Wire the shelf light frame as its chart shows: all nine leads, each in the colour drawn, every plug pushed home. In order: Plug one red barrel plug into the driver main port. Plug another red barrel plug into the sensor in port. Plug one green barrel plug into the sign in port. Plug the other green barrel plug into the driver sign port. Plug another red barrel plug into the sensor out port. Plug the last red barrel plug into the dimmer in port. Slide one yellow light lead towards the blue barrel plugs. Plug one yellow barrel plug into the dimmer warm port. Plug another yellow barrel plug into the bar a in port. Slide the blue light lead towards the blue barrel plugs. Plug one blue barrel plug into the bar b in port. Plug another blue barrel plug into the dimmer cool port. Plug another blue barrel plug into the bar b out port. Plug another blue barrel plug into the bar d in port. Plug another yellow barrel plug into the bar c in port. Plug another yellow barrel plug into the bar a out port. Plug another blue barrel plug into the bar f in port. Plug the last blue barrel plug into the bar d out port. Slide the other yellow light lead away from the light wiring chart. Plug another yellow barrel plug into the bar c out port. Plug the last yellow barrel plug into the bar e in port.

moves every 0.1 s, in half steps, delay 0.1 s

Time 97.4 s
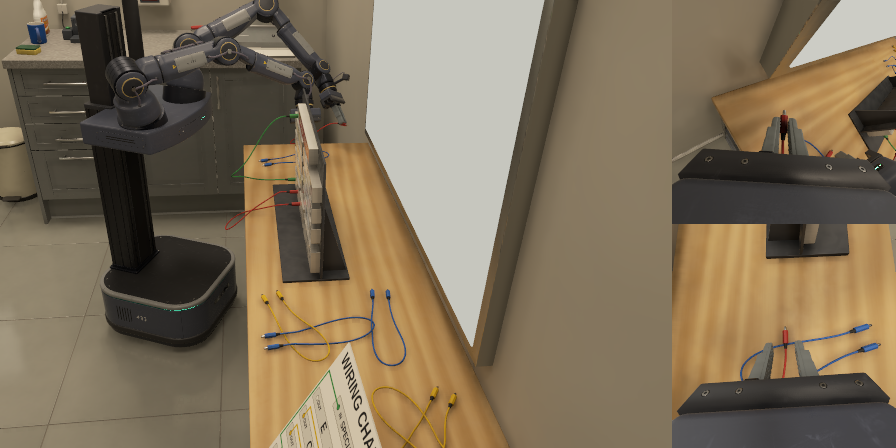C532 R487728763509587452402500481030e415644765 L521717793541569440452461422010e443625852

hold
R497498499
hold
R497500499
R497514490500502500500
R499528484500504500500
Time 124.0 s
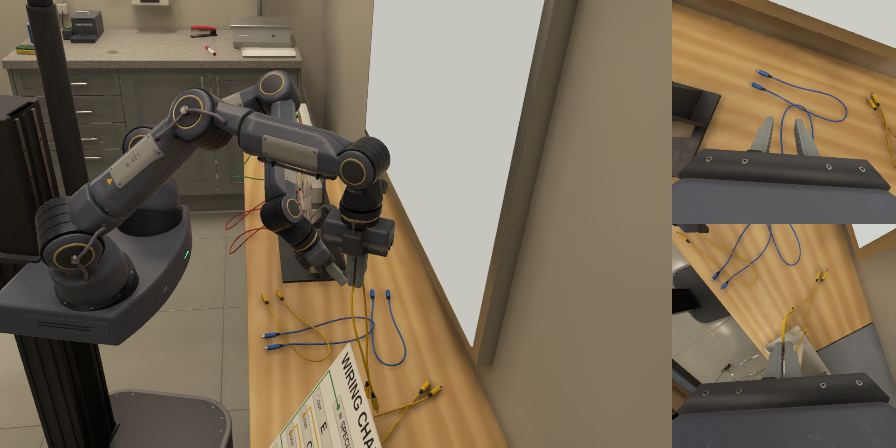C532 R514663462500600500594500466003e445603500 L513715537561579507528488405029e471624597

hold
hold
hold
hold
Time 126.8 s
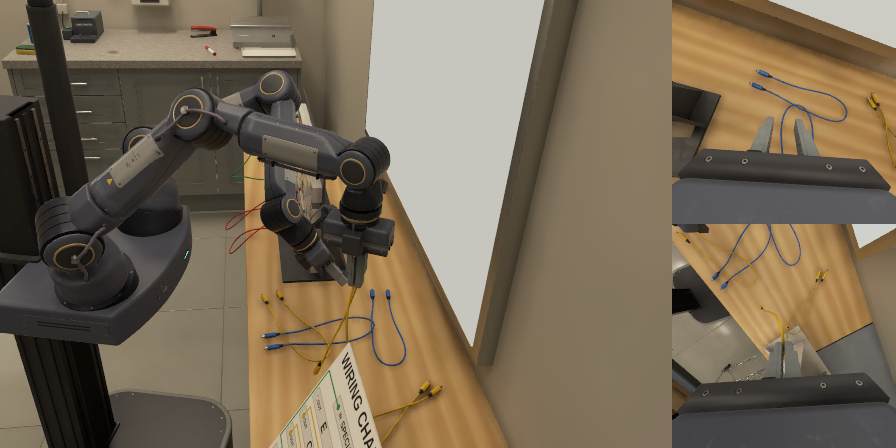C532 R514664462500600500594500466003e445603500 L513715537561579507528488405029e471624597

hold
hold
hold
hold
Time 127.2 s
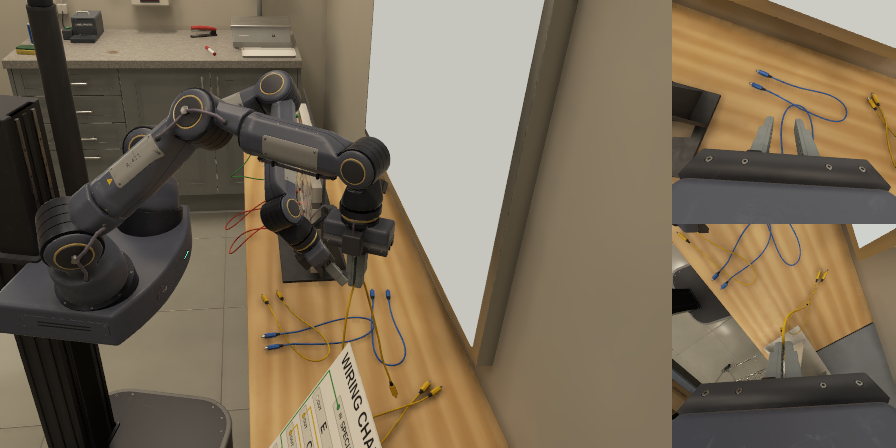C532 R514664462500600500594500465003e445603500 L513715537561579507528488405029e471624597

hold
hold
hold
hold
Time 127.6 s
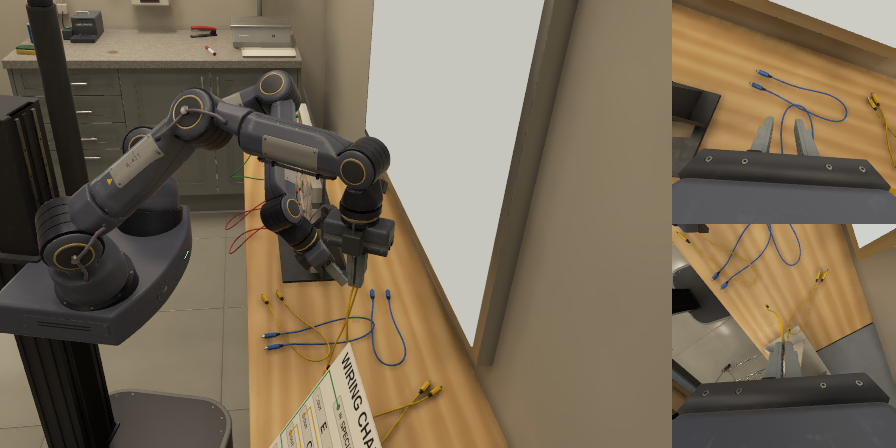C532 R514664462500600500594500466003e445603500 L513715537561579507528488405029e471624597

hold
hold
hold
hold
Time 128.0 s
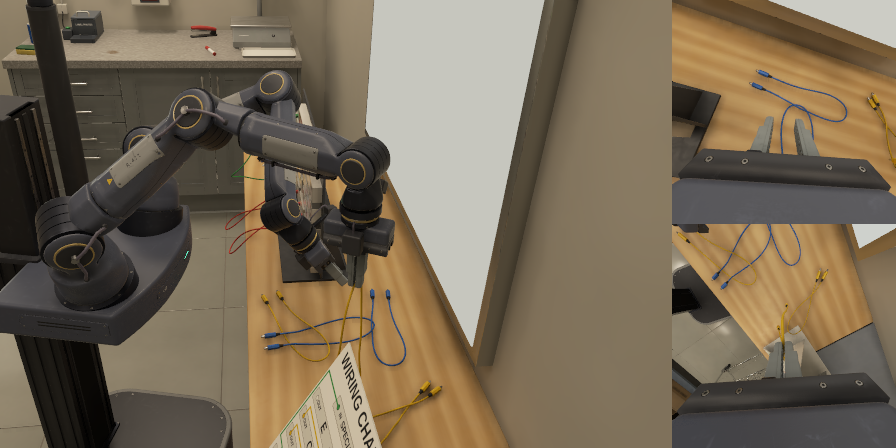C532 R514664462500600500594500466003e445603500 L513715537561579507528488405029e471624597

hold
hold
hold
hold
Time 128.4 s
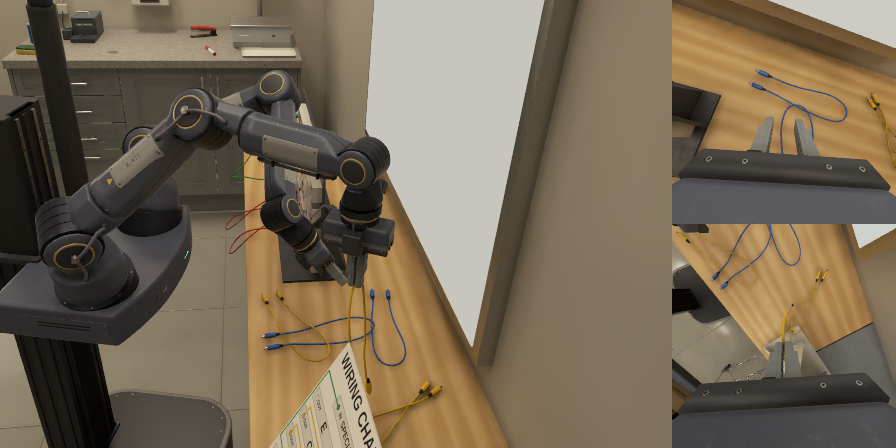C532 R514664462500600500594500465003e445603500 L513715537561579507528488405029e471624597

hold
hold
hold
hold
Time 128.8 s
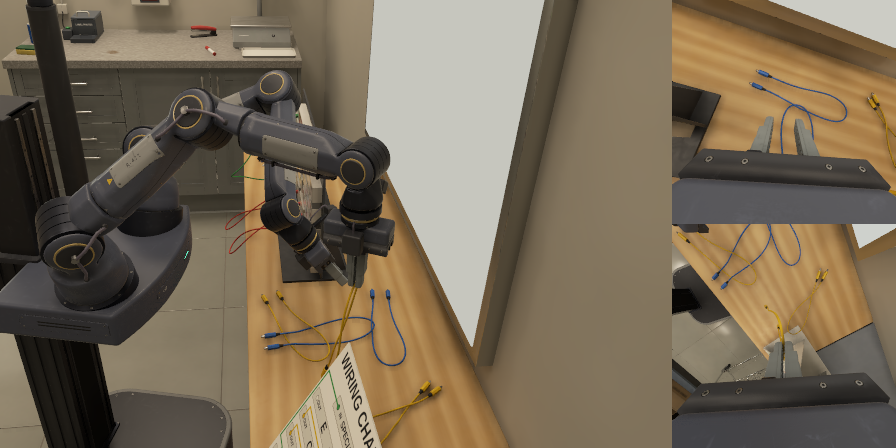C532 R514664462500600500594500466003e445603500 L513715537561579507528488405029e471624597

hold
hold
hold
hold
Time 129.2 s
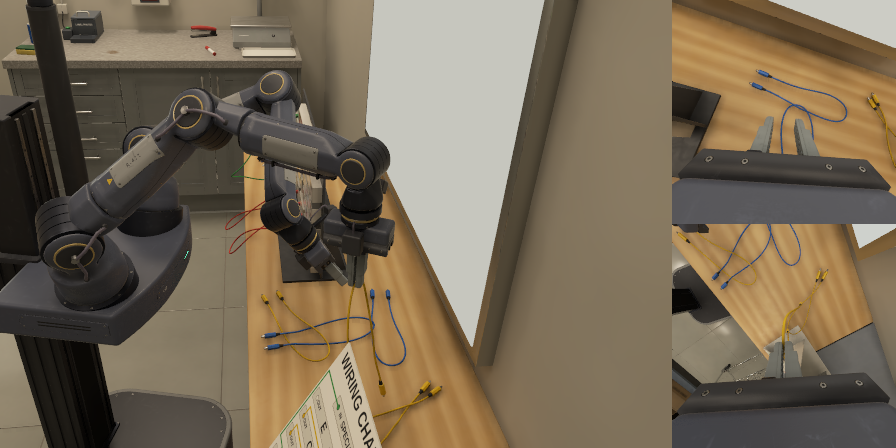C532 R514664462500600500594500465003e445603500 L513715537561579507528488405029e471624597

hold
hold
hold
hold
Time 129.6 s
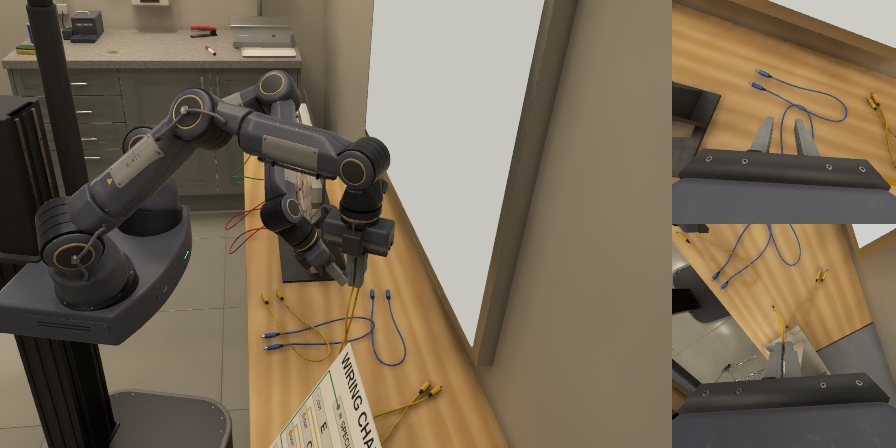C532 R514664462500600500594500466003e445603500 L513715537561579507528488405029e471624597

hold
hold
hold
hold
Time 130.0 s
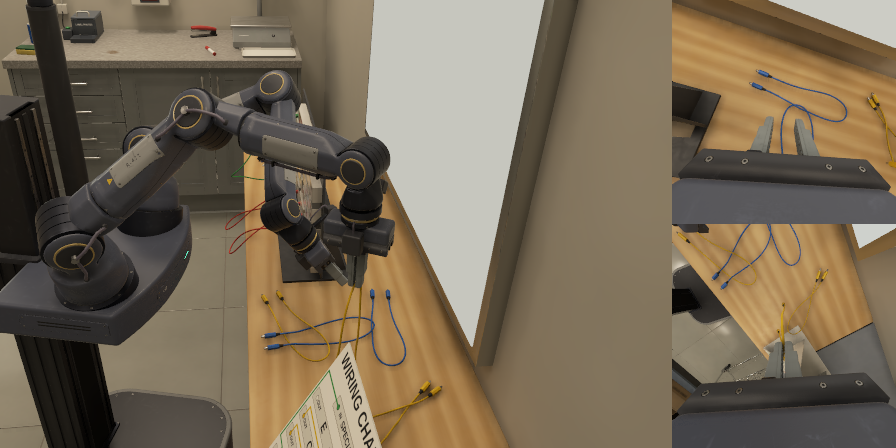C532 R514664462500600500594500465003e445603500 L513715537561579507528488405029e471624597

hold
hold
hold
hold
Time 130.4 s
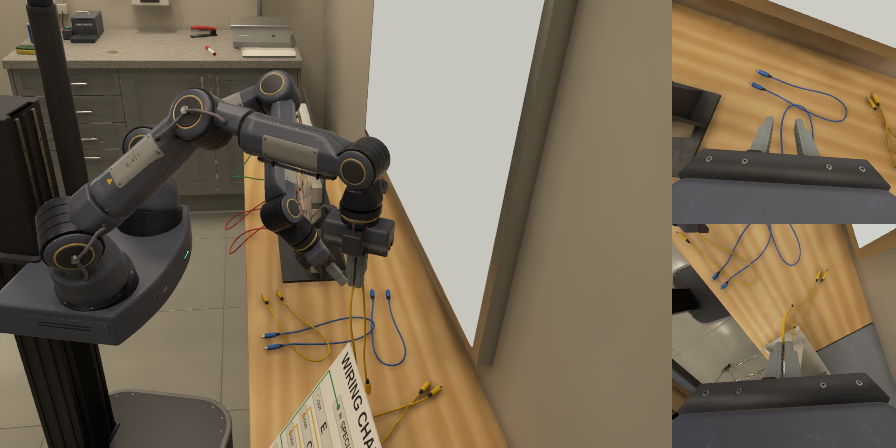C532 R514664462500600500594500466003e445603500 L513715537561579507528488405029e471624597

hold
hold
hold
hold
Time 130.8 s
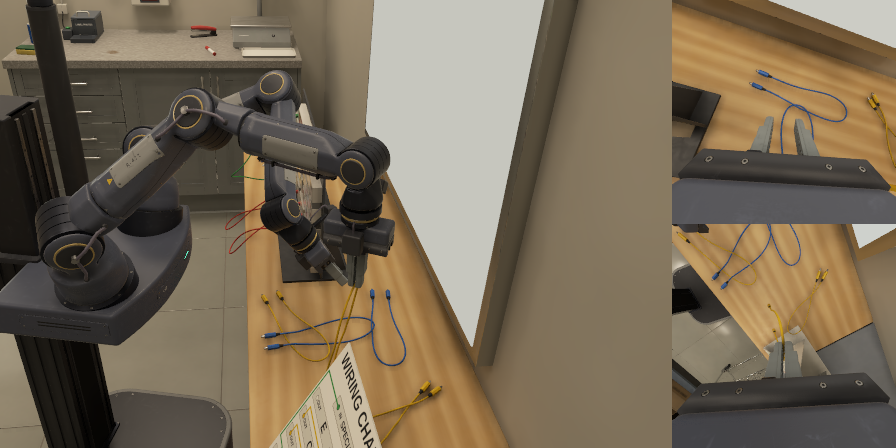C532 R514664462500600500594500465003e445603500 L513715537561579507528488405029e471624597

hold
hold
hold
hold
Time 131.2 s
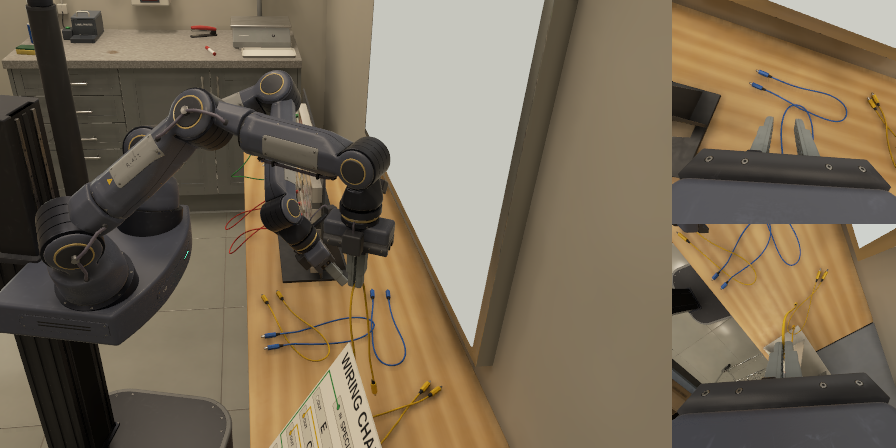C532 R514664462500600500594500465003e445603500 L513715537561579507528488405029e471624597

hold
hold
hold
hold
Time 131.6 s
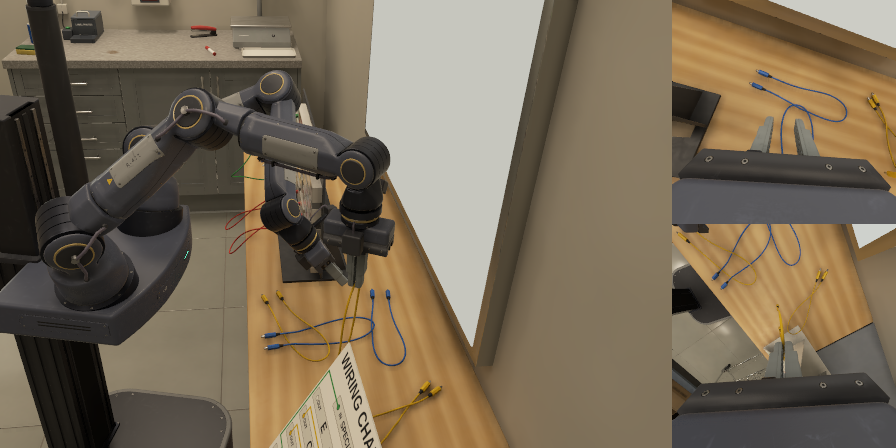C532 R514664462500600500594500465003e445603500 L513715537561579507528488405029e471624597

hold
hold
hold
hold
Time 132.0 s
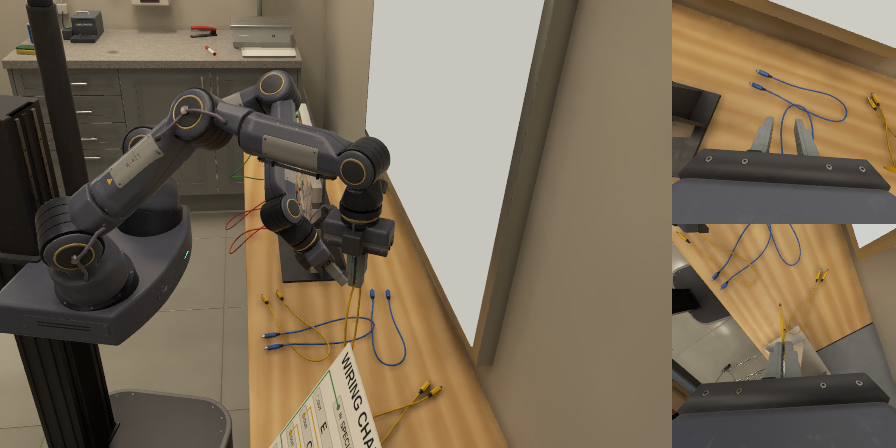C532 R514664462500600500594500466003e445603500 L513715537561579507528488405029e471624597

hold
hold
hold
hold
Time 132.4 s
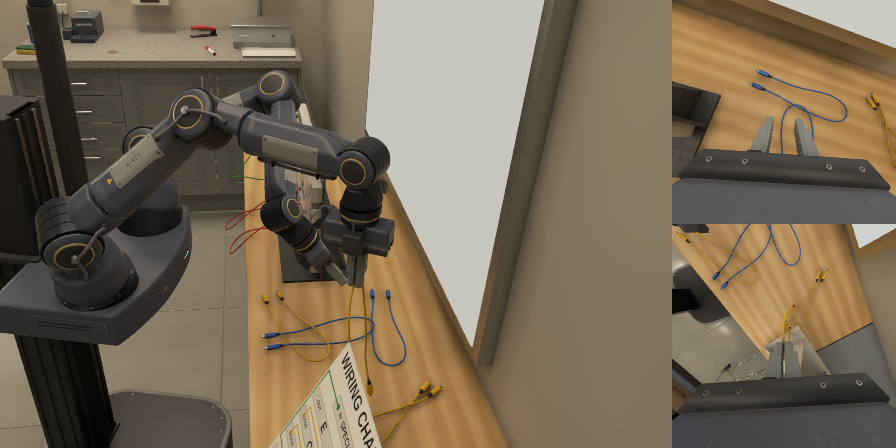C532 R514664462500600500594500465003e445603500 L513715537561579507528488405029e471624597

hold
hold
hold
hold
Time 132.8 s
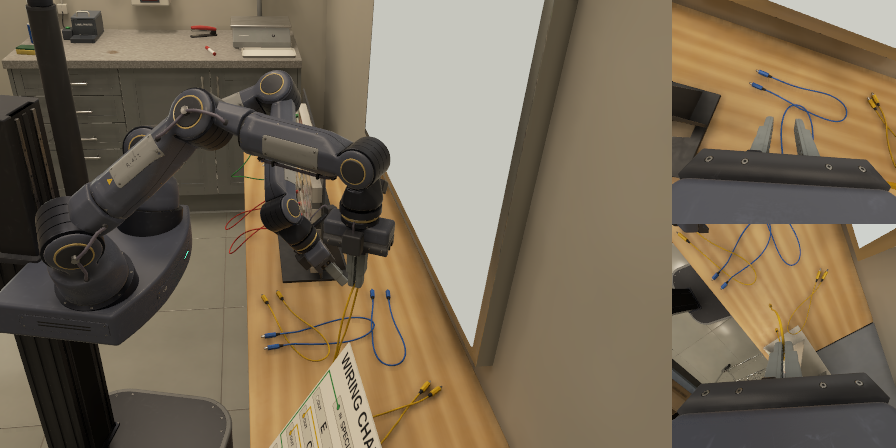C532 R514664462500600500594500465003e445603500 L513715537561579507528488405029e471624597

hold
hold
hold
hold
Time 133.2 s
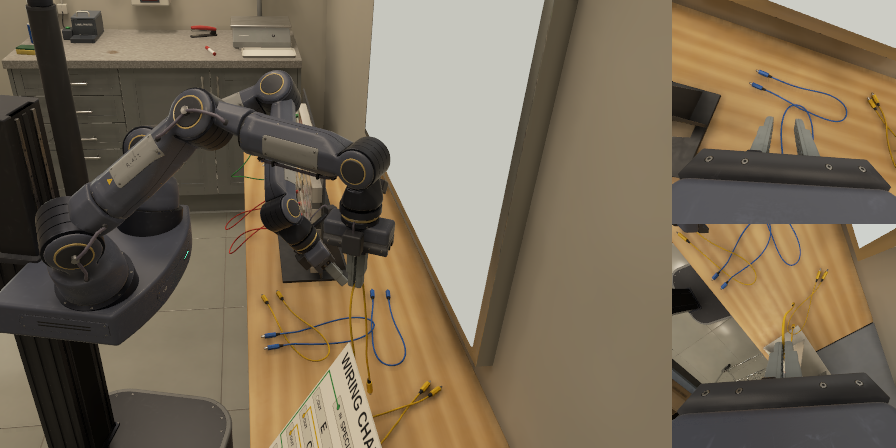C532 R514664462500600500594500466003e445603500 L513715537561579507528488405029e471624597

hold
hold
hold
hold
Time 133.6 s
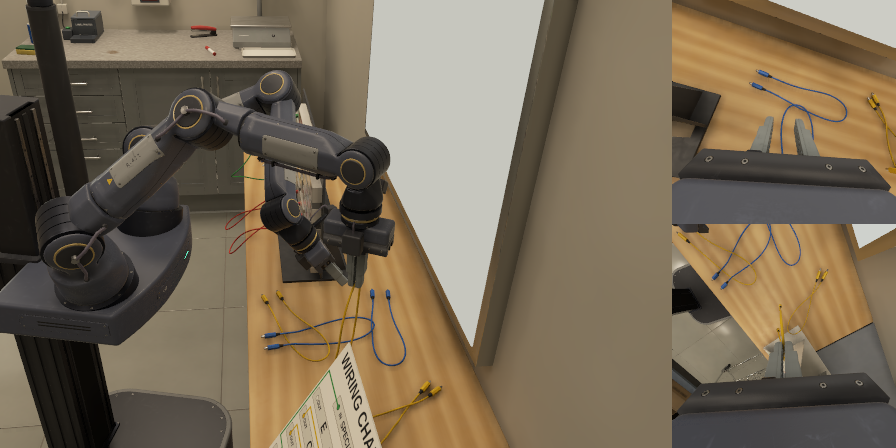C532 R514664462500600500594500465003e445603500 L513715537561579507528488405029e471624597

hold
hold
hold
hold
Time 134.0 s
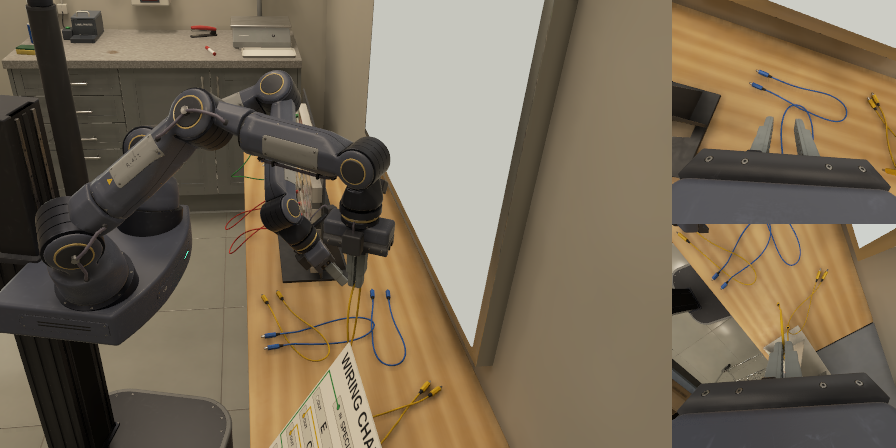C532 R514664462500600500594500466003e445603500 L513715537561579507528488405029e471624597

hold
hold
hold
hold
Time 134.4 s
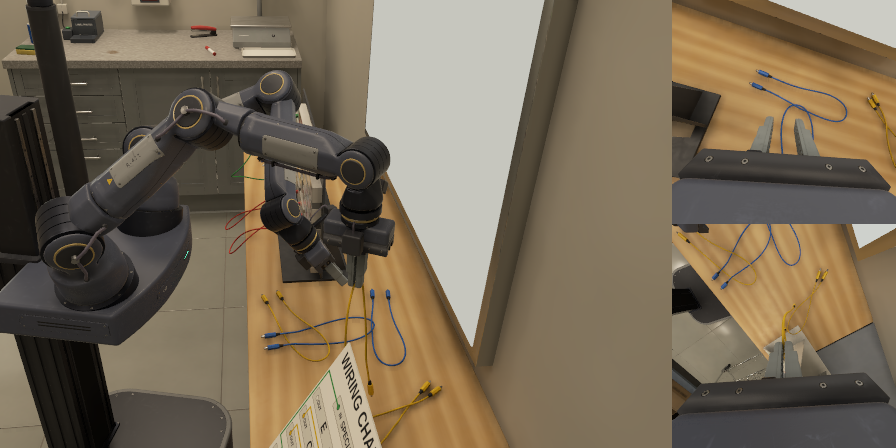C532 R514664462500600500594500465003e445603500 L513715537561579507528488405029e471624597

hold
hold
hold
hold
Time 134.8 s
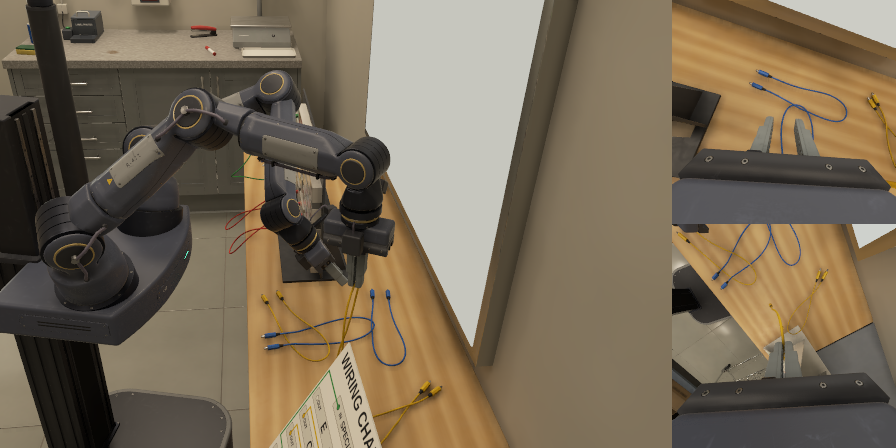C532 R514664462500600500594500466003e445603500 L513715537561579507528488405029e471624597

hold
hold
hold
hold
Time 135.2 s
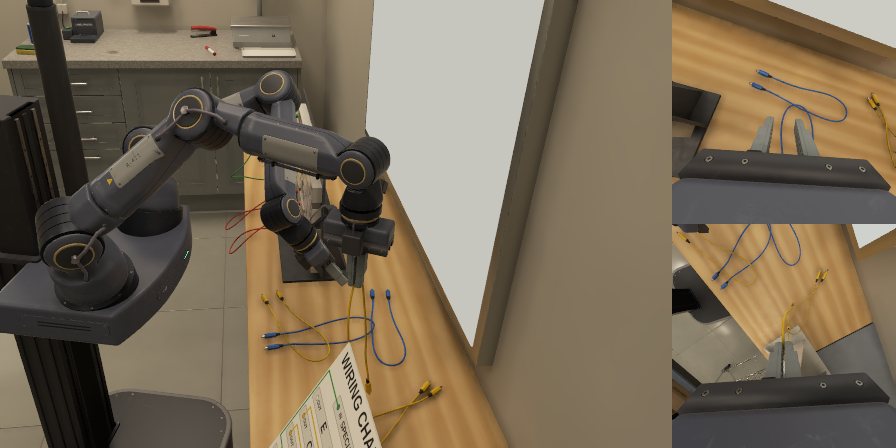C532 R514664462500600500594500465003e445603500 L513715537561579507528488405029e471624597

hold
hold
hold
hold
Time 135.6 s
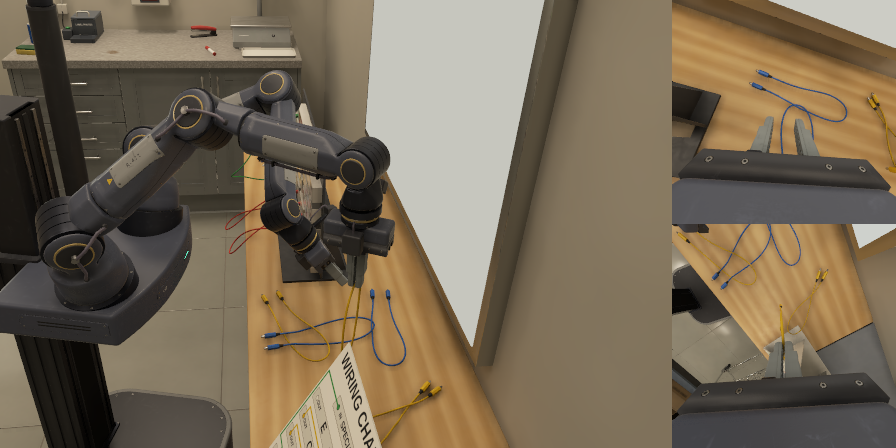C532 R514664462500600500594500465003e445603500 L513715537561579507528488405029e471624597

hold
hold
hold
hold
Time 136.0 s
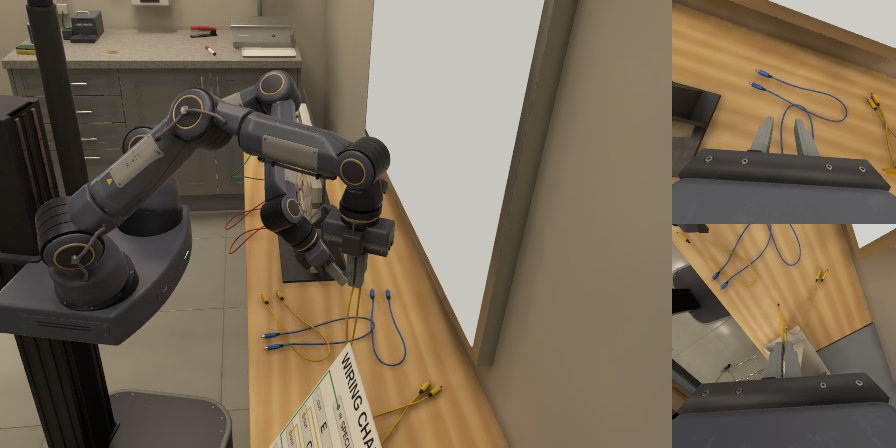C532 R514664462500600500594500466003e445603500 L513715537561579507528488405029e471624597

hold
hold
hold
hold
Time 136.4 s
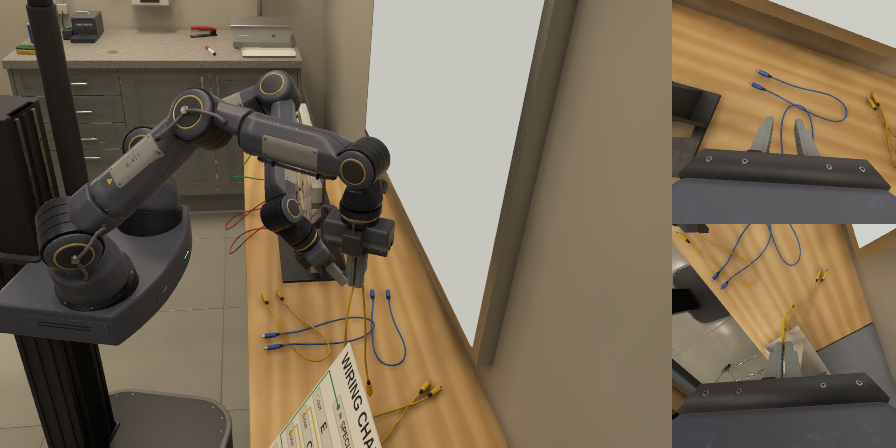C532 R514664462500600500594500465003e445603500 L513715537561579507528488405029e471624597

hold
hold
hold
hold
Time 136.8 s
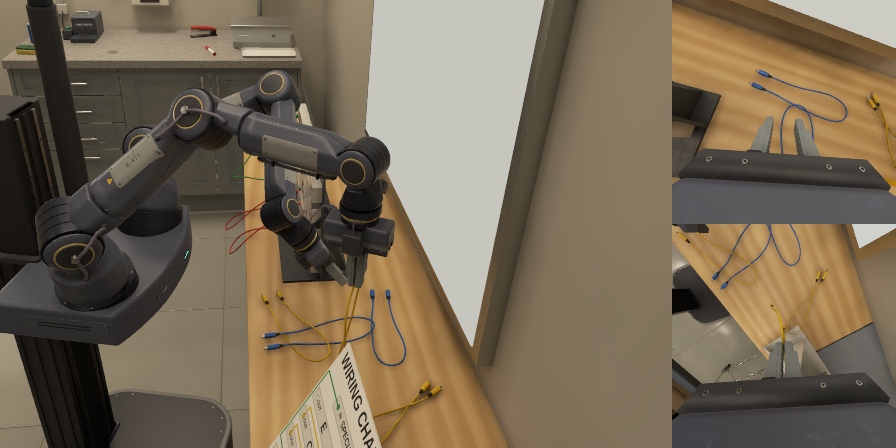C532 R514664462500600500594500466003e445603500 L513715537561579507528488405029e471624597

hold
hold
hold
hold
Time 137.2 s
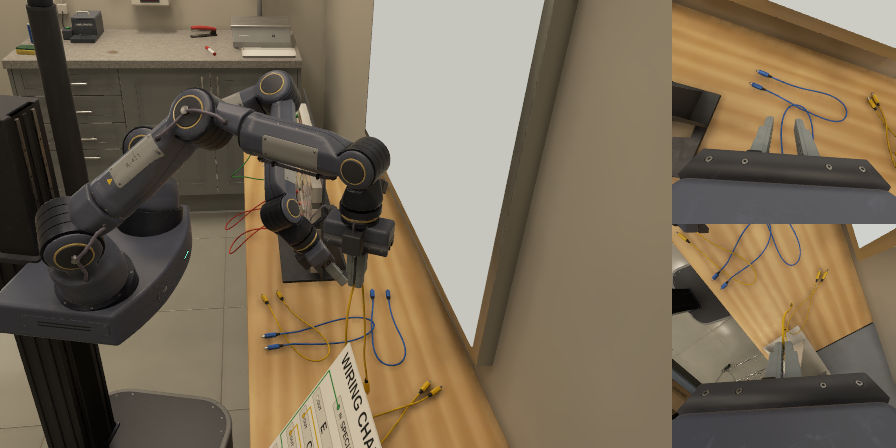C532 R514664462500600500594500465003e445603500 L513715537561579507528488405029e471624597

hold
hold
hold
hold
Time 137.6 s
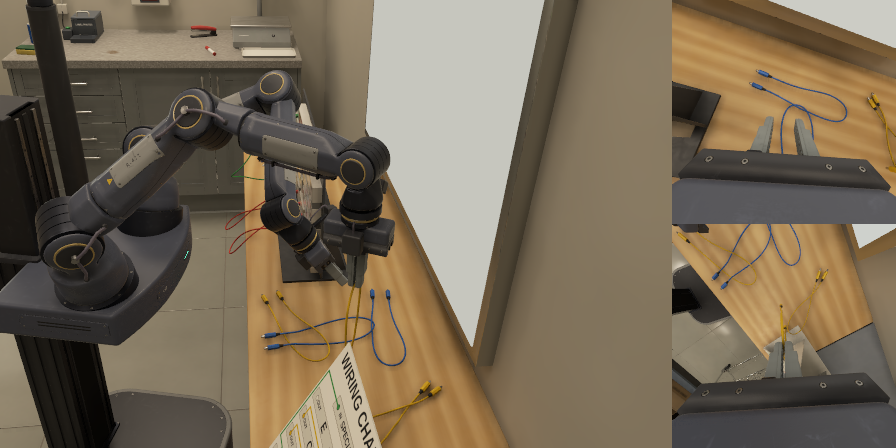C532 R514664462500600500594500465003e445603500 L513715537561579507528488405029e471624597

hold
hold
hold
hold
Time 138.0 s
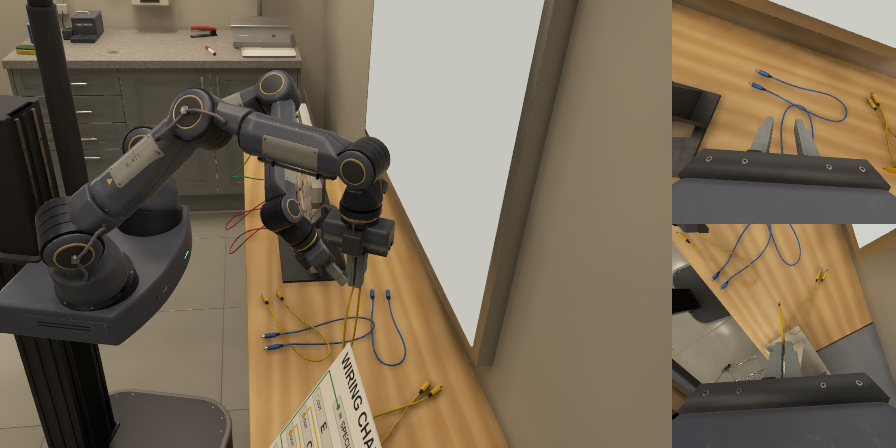C532 R514664462500600500594500465003e445603500 L513715537561579507528488405029e471624597

hold
hold
hold
hold
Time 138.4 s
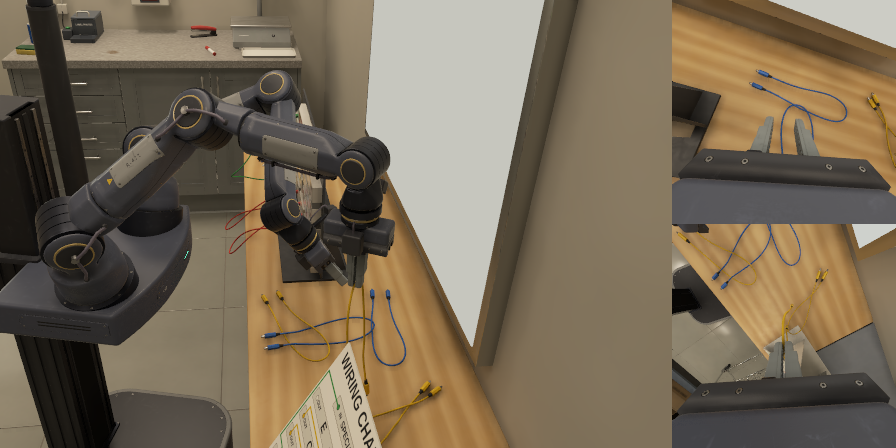C532 R514664462500600500594500465003e445603500 L513715537561579507528488405029e471624597

hold
hold
hold
hold
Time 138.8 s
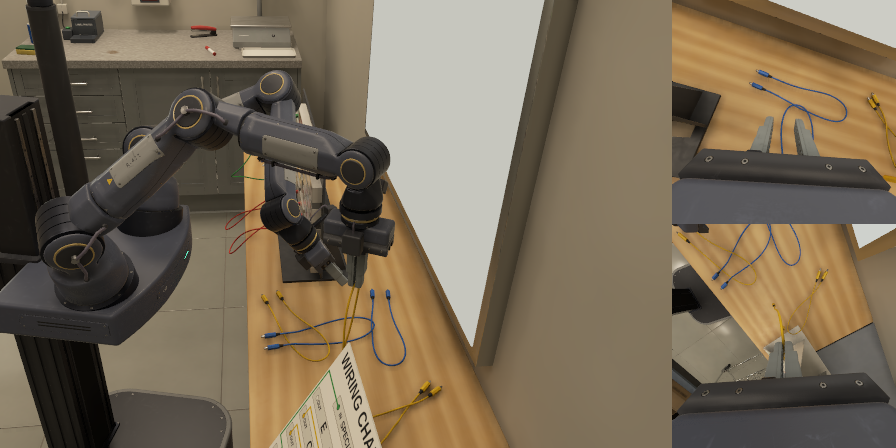C532 R514664462500600500594500466003e445603500 L513715537561579507528488405029e471624597

hold
hold
hold
hold
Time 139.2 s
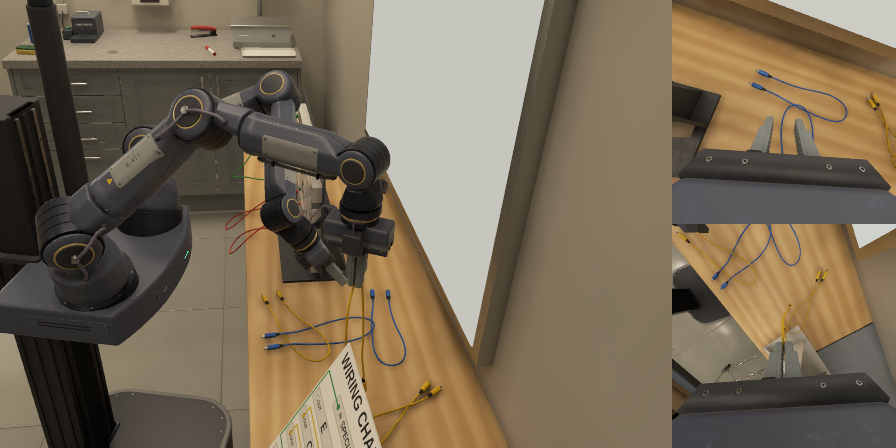C532 R514664462500600500594500465003e445603500 L513715537561579507528488405029e471624597

hold
hold
hold
hold
